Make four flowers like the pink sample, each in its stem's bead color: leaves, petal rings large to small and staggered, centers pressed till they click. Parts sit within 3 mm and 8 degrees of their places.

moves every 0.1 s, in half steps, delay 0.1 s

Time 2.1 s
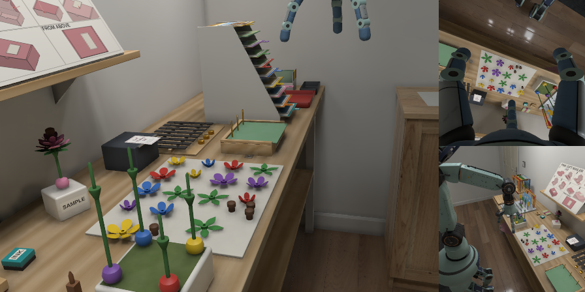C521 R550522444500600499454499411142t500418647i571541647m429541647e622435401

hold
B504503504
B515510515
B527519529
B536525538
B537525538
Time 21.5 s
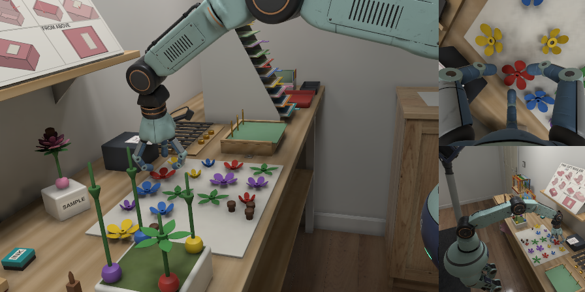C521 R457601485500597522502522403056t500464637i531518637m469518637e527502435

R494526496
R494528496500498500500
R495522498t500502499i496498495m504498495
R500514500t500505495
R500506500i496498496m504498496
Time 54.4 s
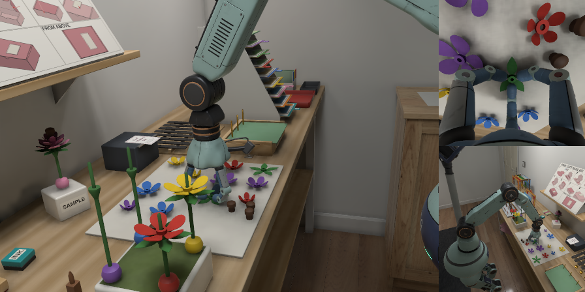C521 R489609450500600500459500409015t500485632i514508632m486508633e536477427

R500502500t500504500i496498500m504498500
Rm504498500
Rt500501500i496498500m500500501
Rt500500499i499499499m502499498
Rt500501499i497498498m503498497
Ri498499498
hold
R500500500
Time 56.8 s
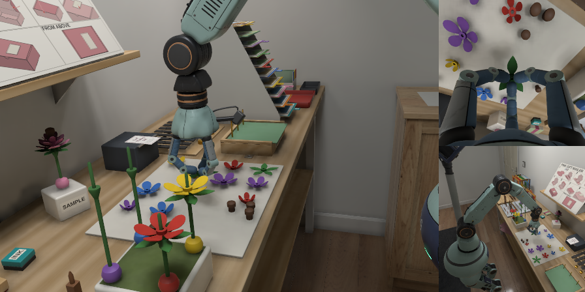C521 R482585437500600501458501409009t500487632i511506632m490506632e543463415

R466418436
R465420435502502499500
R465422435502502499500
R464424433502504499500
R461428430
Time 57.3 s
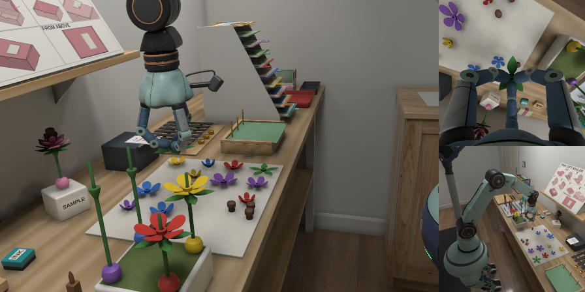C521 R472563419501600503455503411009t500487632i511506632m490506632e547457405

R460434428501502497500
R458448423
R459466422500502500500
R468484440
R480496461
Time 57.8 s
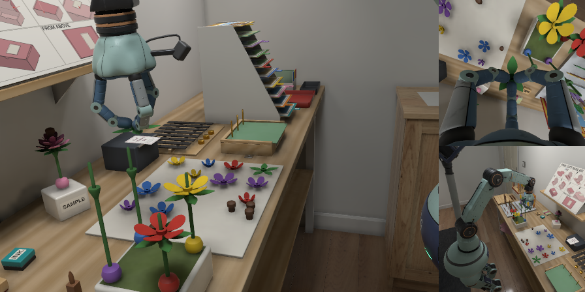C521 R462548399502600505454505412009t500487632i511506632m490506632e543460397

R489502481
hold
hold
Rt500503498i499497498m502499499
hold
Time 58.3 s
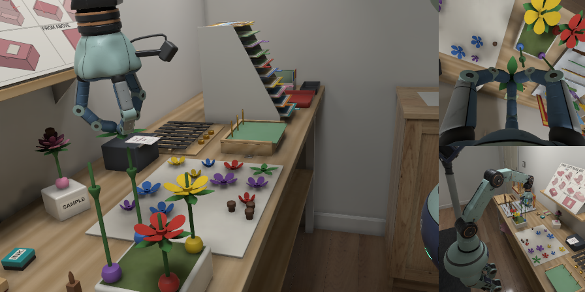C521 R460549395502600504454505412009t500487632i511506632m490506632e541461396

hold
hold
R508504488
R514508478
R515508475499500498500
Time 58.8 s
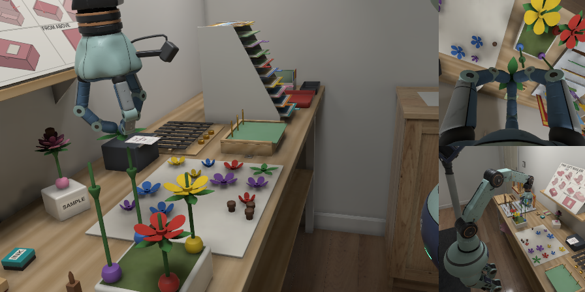C521 R461549394502600504454505412009t500488632i512505632m490506632e542460395

R510508480i497499499m502498499
R505510487
R502510495
R502510499
R500510500
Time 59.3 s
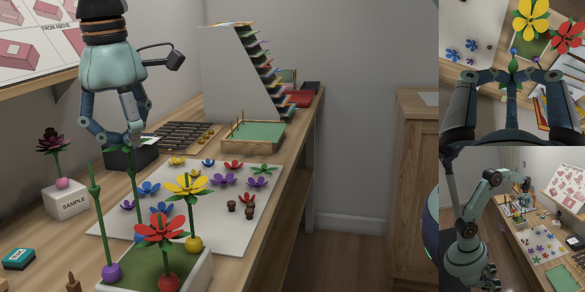C521 R463552390503600504454505412009t500488632i511505632m489506633e542460394

R500516500
R500522500
R500526500
R500530500
R500530500
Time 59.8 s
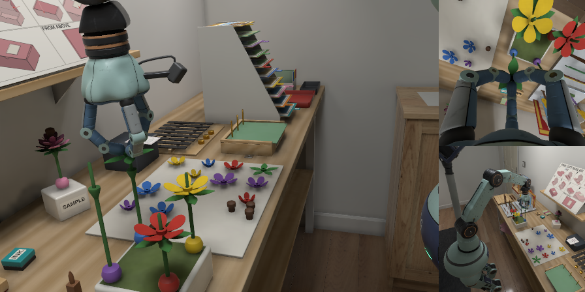C521 R463556390503600504454505412009t500488632i511505632m489506633e541461394

R500524500
R500512500i497500499m503498498
R500504500
hold
hold
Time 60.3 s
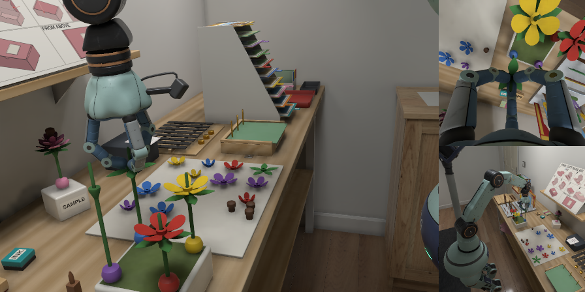C521 R463561390503600504454505412009t500488632i511506632m489506633e540463394

R500500500502498499500t500504497i495497496m505496496
R500500500502494499500t500506496i492496494m508495494
R500500500500492500500
hold
R500500500500498500500
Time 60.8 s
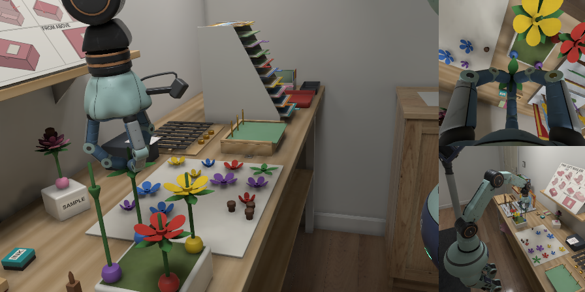C521 R463561390503600505457505410008t500488632i511506632m489506633e540463394

Rt500504497i494497495m506496495
Rt500501499i498499499m502499499
Rt500499500i501501500m499501500
Rt500497500i503502500m497502500
Rt500495500i505503500m495503500
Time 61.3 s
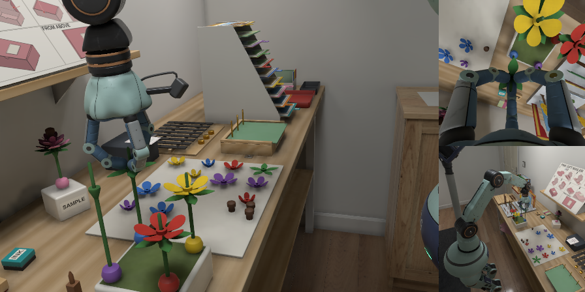C521 R463561390503600505458506410010t500487632i511507632m489506632e540463394

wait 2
Rt500498501
hold
R500498500
R500496500
R500488500
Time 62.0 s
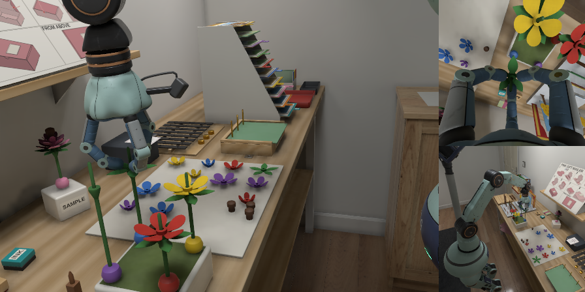C521 R463561390503600505458506410020t500482633i516509632m484509633e540463394

R500476500t500494500i505503501m495503500
R499460503t500485502i516509505m485509505
R498448510t500484504i515509505m485509505
R493456541i511506504
R485472573499502503500
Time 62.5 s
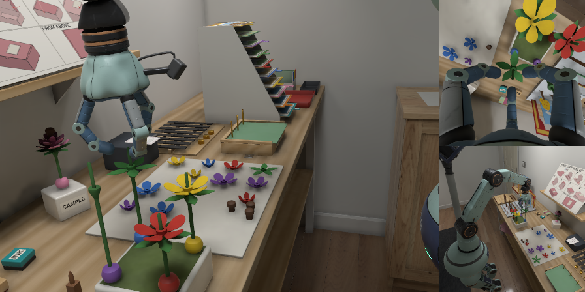C521 R462552392503600505458505410050t500467636i529517637m472516637e542460396

R483500592498504505500
R480524595497504508500
R481546593498504510500
R484558585501504511500
R486564579499506512500t500499501
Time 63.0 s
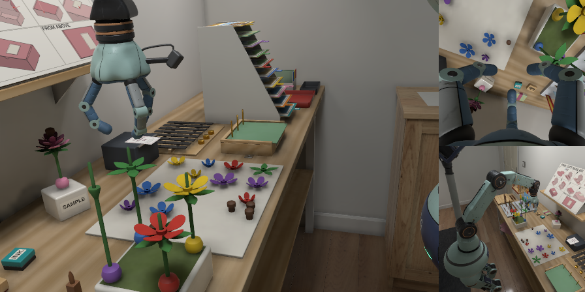C521 R457557417496600502454501411056t500465637i531518638m469518638e540464406

R485568577499506512500
R484572576499506512500
R485576573499506512500
R487576572499506512500
R487576572499506512500
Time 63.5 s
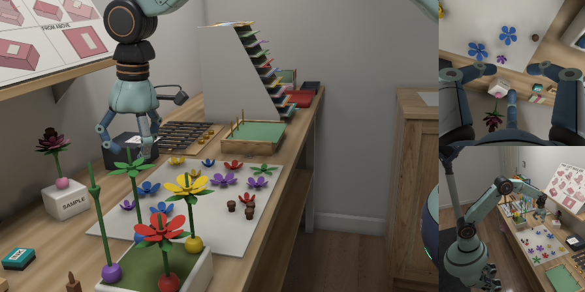C521 R453574435487599501450495413056t500464638i531518638m469518638e536471415

R487574572500504509500
R487574572500504509500
R486570570500504509500
R486562566501504506500
R489544552
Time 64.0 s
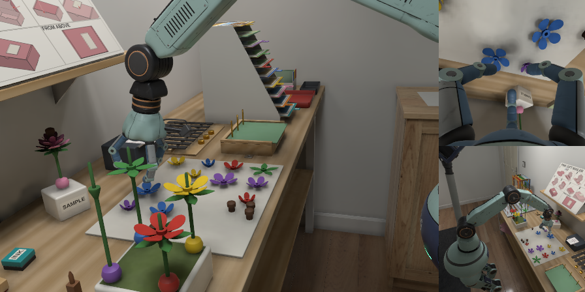C521 R449596457479598501447489416056t500464638i531518638m469518638e529489429

R494528534501500502500
R499512516
hold
R500500500
hold
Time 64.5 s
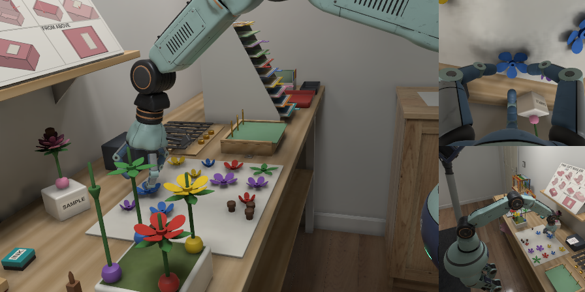C521 R448601463478597501447489416056t500464638i531518638m469518638e528493431

hold
hold
R497510499500504500500
R497520497500508500500
R497522499500506500500
R497518499
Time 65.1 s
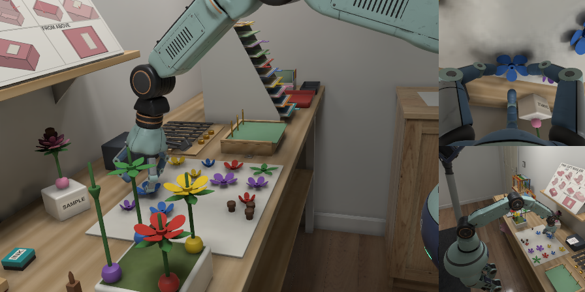C521 R447605463478598502444489418056t500464638i531518638m469518638e527495431

R498516501500502500500
R500514500
R500508500
hold
Rt500502498i496498495m504498495
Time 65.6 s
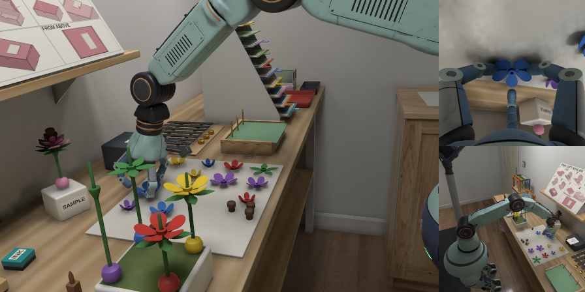C521 R447607463478598502443489419056t500464638i531518638m469518638e526497432

R500502500t500505495
Ri496498496m504498496
R500502500
hold
Rt500500502i498499499m502499499
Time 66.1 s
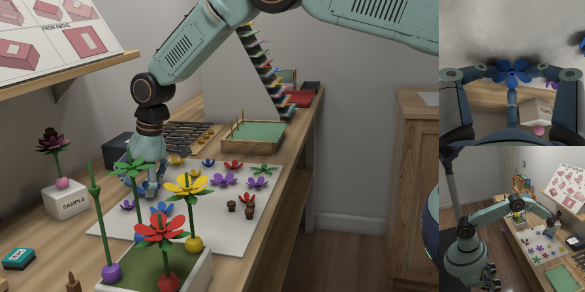C521 R447608463478598502443489419047t500469633i527516633m473516633e526498432

Rt500499503i497498499m503498499
Rt500499502
R500502500
R500504500t500500499
R500506500
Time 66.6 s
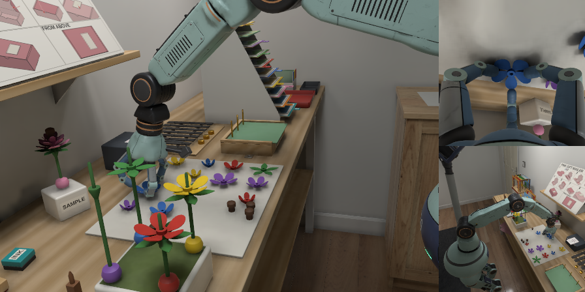C521 R447608463478598502443489419047t500467635i526515632m473515633e526498432

hold
R500502500
R500494500
R500482500
R500464500t500501500
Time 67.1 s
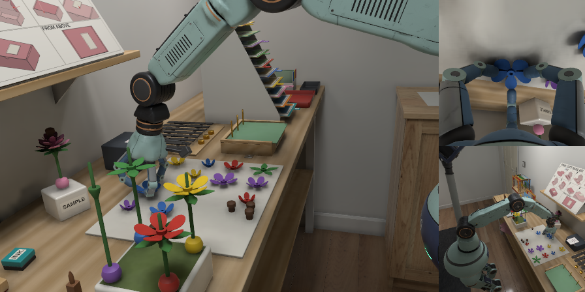C521 R447606463478598502443489419047t500467634i526514633m473515633e527497431

R500454500
R500456500
R500464500
R500480500
hold
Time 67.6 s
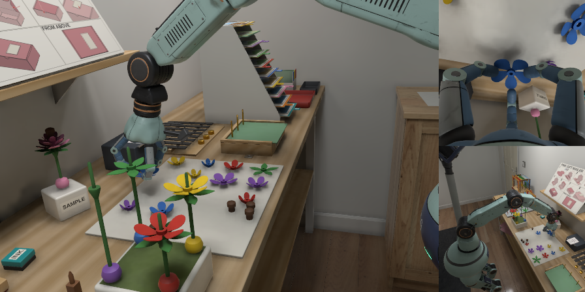C521 R447596463478597502443489419046t500467634i526514633m473515633e529490430

hold
R502486479
R504466456
R508446437502498499500
R510436427501496497500
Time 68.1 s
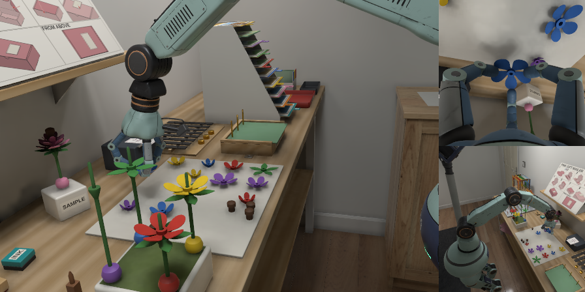C521 R448590455478597503443489418046t500467634i526514633m473515633e531483425

R510430421500496496500
R510430421500496496500
R509430423500496496500
R509428423502496495500
R509428423502496495500
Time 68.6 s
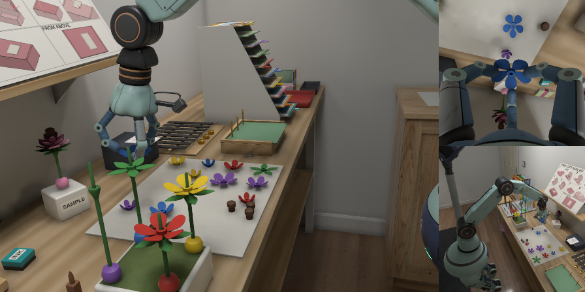C521 R451570433481598503446492416046t500467634i526514633m473515633e537468413

R510430421502496495500
R509434419499496494500
R510436416499496494500
R511442414500496496500
R511452409501496497500
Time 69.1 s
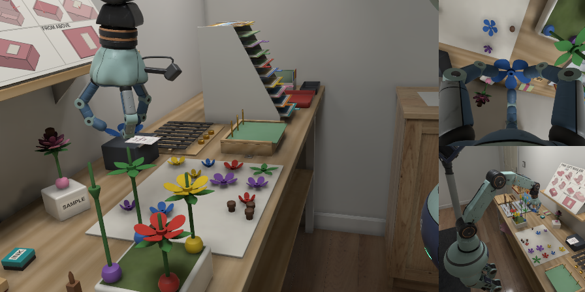C521 R453554413485599504449496414046t500467634i526514633m473515633e543461405

R511468409501496497500
R510480412
R506494433499498498500
R504502456
R503504479499500498500
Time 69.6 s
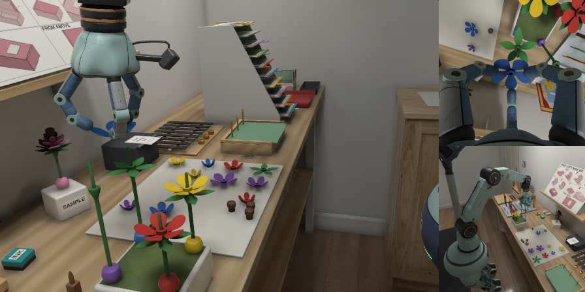C521 R456547391487599504451497413046t500467634i526514633m473515633e546457395

hold
hold
hold
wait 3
R511506499
R524510500
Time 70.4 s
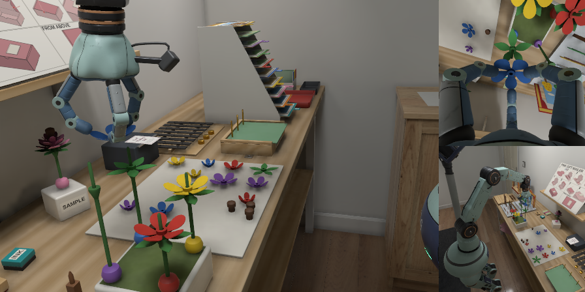C521 R456548390487599504451497413046t500467634i526514633m473515633e546457394

R522510501
R513510500
R504512500
R502512499
R500512500
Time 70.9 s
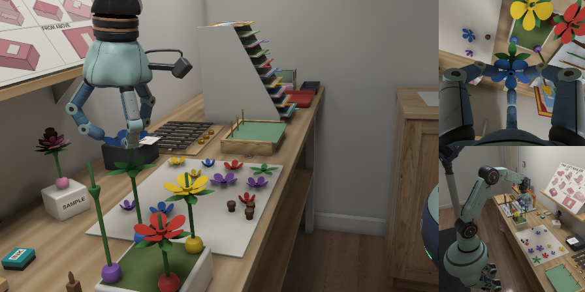C521 R460551390487599504451497413046t500467634i526514633m473515633e548455395

R500512500
R500520500
R500528500
R500528500
R500524500
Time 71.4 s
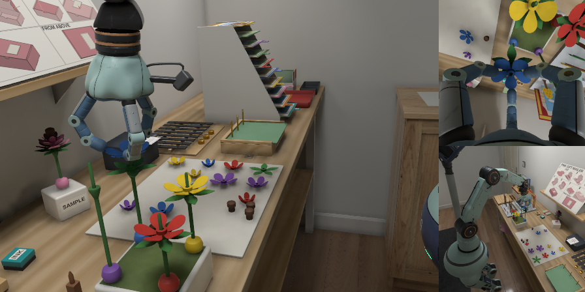C521 R461556390487599504451497413046t500467634i526514633m473515633e546457394

R500514500
hold
R500500500
hold
Ri498500499
Rt500500501i500501501m501500501
R500498500t500498503i503503504m498502504
R500496500t500497503i505504506m495503505
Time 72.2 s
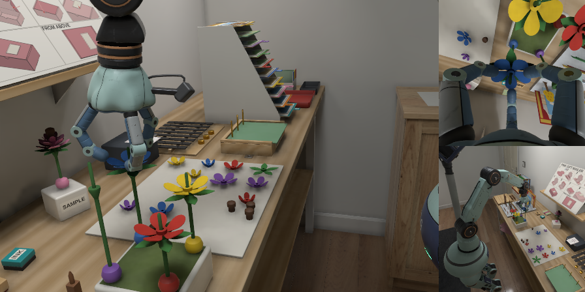C521 R461559390487599504451497413047t500467635i526514633m473515634e546457394

R500494500t500496503i506504505m495503504
R500486500i503502502
R500478500t500503498i496497495m505497495
R501464502t500515494i490494494m510494494
R506454508t500513495i490494496m510494496
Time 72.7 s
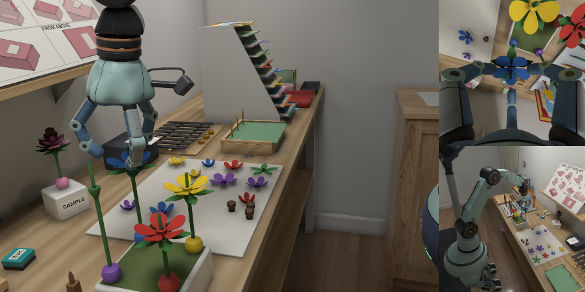C521 R461555390487599504451497413051t500466637i529517636m471517635e548456395

R523468536500504500500t500508497i492495499m508495499
R543494564500510500500t500501499i495497499
R552516579499518498500i495497499m505497499
R552528579498522496500t500496501i499499499m501500499
R550536580498526496500t500499499i494497498m505497498
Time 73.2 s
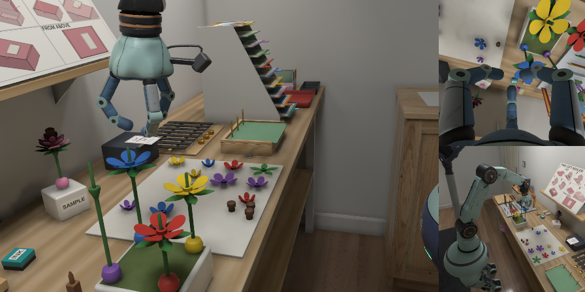C521 R470552404488599505442497418028t500476633i518510633m482510633e555450400

R550540578498528496500t500506500i498499500m501499500
R551542578498530496500t500505499i497499499m503498499
R551542578498532496500t500506497i495497497m505497497
R551544578498534496500t500500499i499500500m501500500
R549544577498534496500t500502499i497498499m503499499
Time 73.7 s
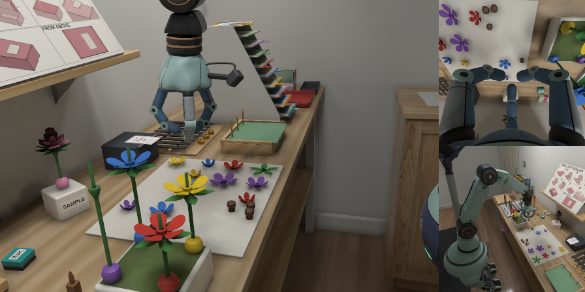C521 R483562423492600505424497435020t500480632i514508631m485508631e558449406

R549546577498534496500t500500502i503502502m497502502
R550548574498534496500i503502502
R550550574498534496500
R548548575497534497500
R548550575497534497500
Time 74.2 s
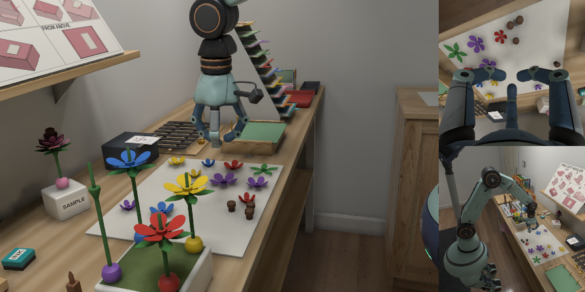C521 R498576446497600504406499466021t500481633i516509633m484509632e556453418

R548550575499532498500
R549552572499530498500
R549552572497528499500
R547554573497526499500
R547554573497524499500
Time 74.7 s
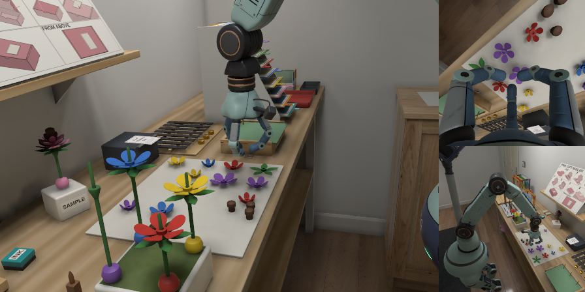C521 R511590466499600501400499495022t500481633i516510633m484509632e554461433

R545552568499518498500
R541550560500512500500
R529538544500506500500
R518524529
R509510514
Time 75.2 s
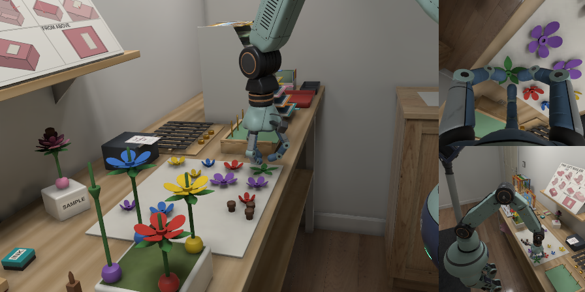C521 R521603481500600499400500507022t500481633i516510633m484509632e554469444

hold
hold
hold
hold
R498510501
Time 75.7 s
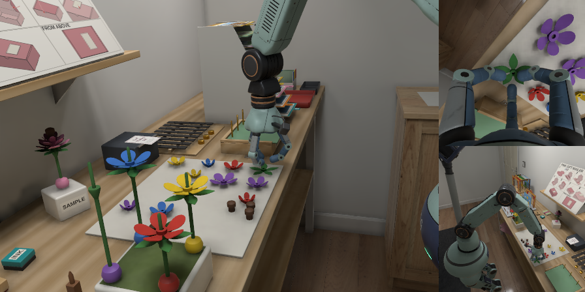C521 R522604482500600500400500507022t500481633i516510633m484509632e554469445

R496520500500498500500
R494522501
R496518502
R500516500
R500514500
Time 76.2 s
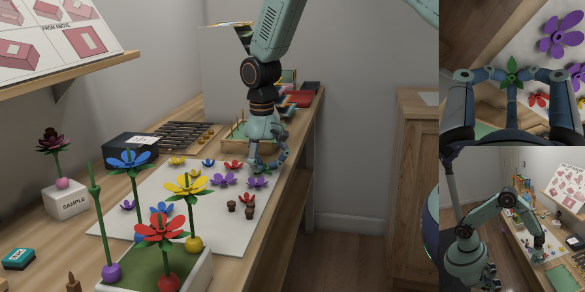C521 R521609483500600500400500506022t500481633i516510633m484509632e552473447

hold
R500504500
Rt500505500i496498500m504498500
hold
Rt500504501i496498501
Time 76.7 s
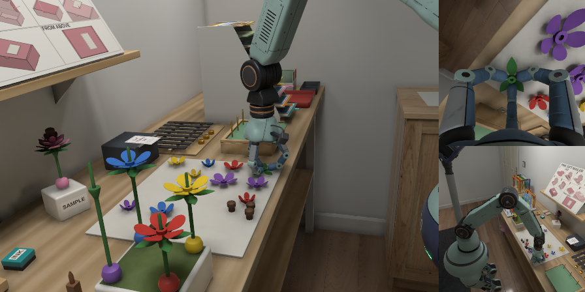C521 R521609483500600500400500506015t500485632i513508632m486508632e551474447

Rt500503501i497498501m504498501
Rt500503501i497498501m504498501
Rt500499500i501500500m500499500
Rt500501499i498498498m502499498
Rt500501498i497498497m503498497
Rt500502499
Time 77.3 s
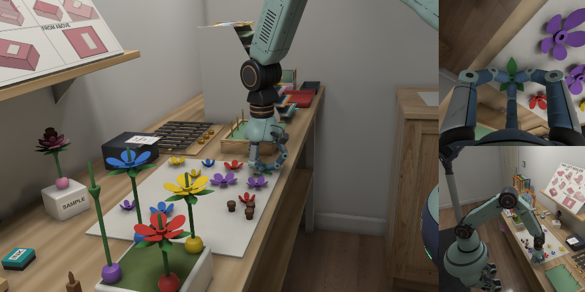C521 R521609483500600500400500506010t500487632i511506632m489507632e551474447

hold
R502500499i497498499
R502492499
R500482500
R500468500
R500456500
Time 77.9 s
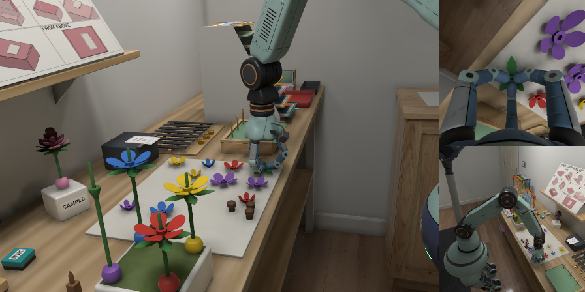C521 R521608483500600500400500506009t500487632i510506632m489506632e552472446

R500458500
R500466500
R500482500
hold
hold
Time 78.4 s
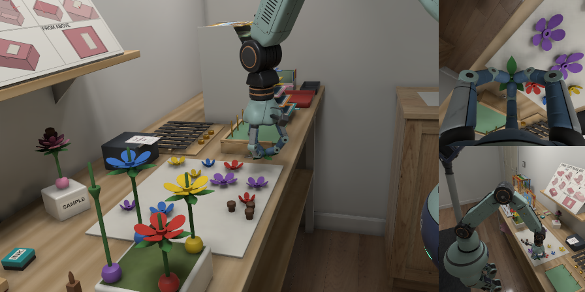C521 R521598483500600500400500506009t500487632i510506632m489506632e555466443

R486490480
R474476457
R463464435500502500500
R456456424
R451450419499502498500
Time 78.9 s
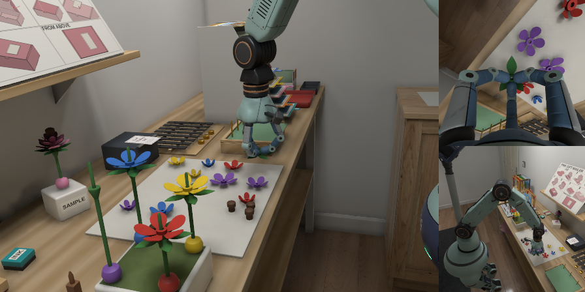C521 R515593472500600500400500507009t500487632i510506632m489506632e555461433

R453448418499504498500
R453446418
R454446420498504501500
R453446423498504501500
R453446423497504499500
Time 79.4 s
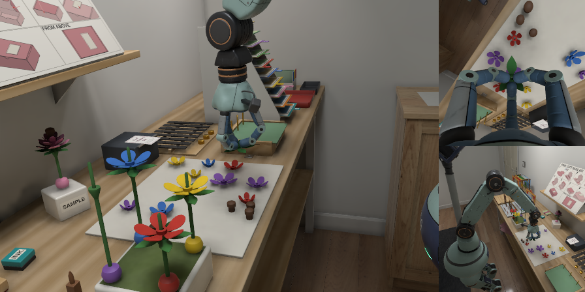C521 R502578450501600500401501511009t500487632i510506632m489506632e556453419

R454446420497504499500
R454446420497504499500
R454448420497504499500
R452448421498504501500
R452450421498504501500
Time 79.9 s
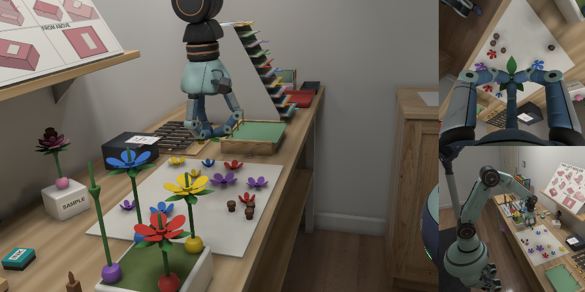C521 R489563428502600499401502514009t500487632i510506632m489506632e557450409

R453452418497504499500
R453456418497504499500
R451458417497504499500
R450462415497504499500
R449466413500504500500
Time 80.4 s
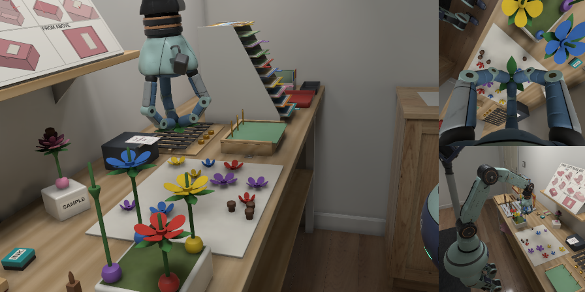C521 R476550405503600498402503518009t500487632i510506632m489506632e553452401

R450474411500504500500
R450480411t500502499i497498498m502499500
R449488413498502501500
R452496421
R465502439
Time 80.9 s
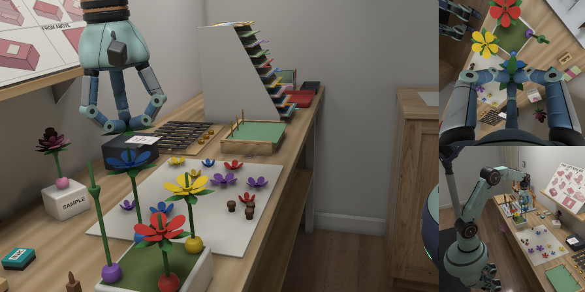C521 R462544381503600498402503521009t500487632i510506632m489506633e542460391

R478504462498500501500
R490502483t500501499i498499498m501500499
hold
hold
hold
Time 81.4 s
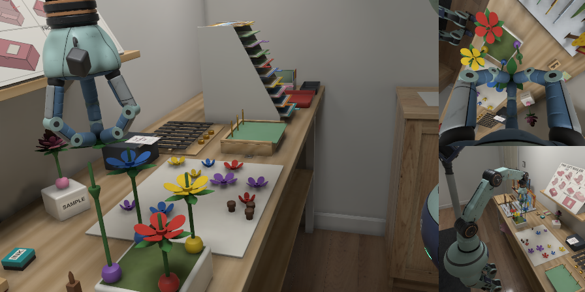C521 R458545374503600498402503521009t500487632i510506632m489506633e540463389

Ri499499499
Rm502499498
hold
hold
R495502489509500500500i499499500
